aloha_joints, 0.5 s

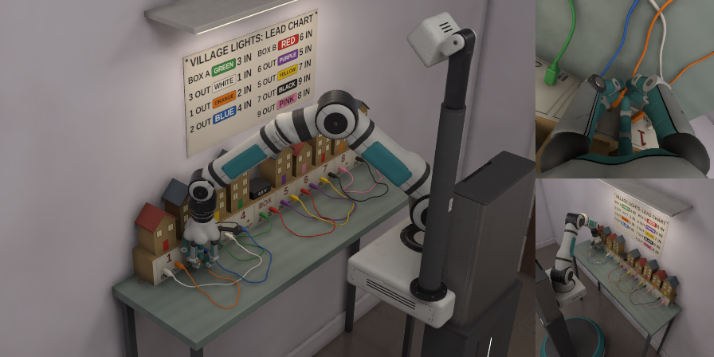R joints -37 41 88 -2 48 -34, 554 360 899, 5 0 -100, 30 95 2, 17, tips 0 -16 147, 16 -5 147, 9 13 146, -8 15 147, -15 -6 147. Torso joints 666. Base. Camera -800 1597 2229, 58 -64 -50, -74 -67 1
[-0.639, 0.710, 1.542, -0.035, 0.846, -0.600, 0.11, 0.000, -0.016, 0.147, 0.016, -0.005, 0.147, 0.009, 0.013, 0.146, -0.008, 0.015, 0.147, -0.015, -0.006, 0.147, 0.666, 0.000, 0.000, 0.000]

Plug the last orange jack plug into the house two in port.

[-0.645, 0.688, 1.566, -0.065, 0.814, -0.573, 0.10, 0.000, -0.016, 0.147, 0.015, -0.005, 0.147, 0.009, 0.013, 0.146, -0.013, -0.005, 0.139, -0.007, 0.012, 0.138, 0.667, 0.000, 0.000, -0.001]
